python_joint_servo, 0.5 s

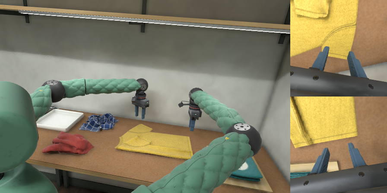R joints 107 41 -109 68 106 -92 -76, 948 -394 104, -9 -1 -100, 98 20 -9, 45. L joints 103 12 -100 64 106 -88 27, 946 -58 113, -2 -4 -100, 40 91 -4, 45. Torso joints 448. Base. Camera -161 -396 680, 90 26 -35, 30 -95 7
right.servo_j([1.872, 0.710, -1.908, 1.193, 1.854, -1.607, -1.329])
right.gripper.move(0.045)
left.servo_j([1.793, 0.207, -1.740, 1.116, 1.852, -1.535, 0.471])
left.gripper.move(0.045)
torso.move(0.448)
base.move(0.000, 0.000, 0.000)

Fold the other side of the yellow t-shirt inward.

right.servo_j([1.849, 0.687, -1.890, 1.148, 1.829, -1.559, -1.346])
left.servo_j([1.798, 0.203, -1.774, 1.112, 1.780, -1.460, 0.786])
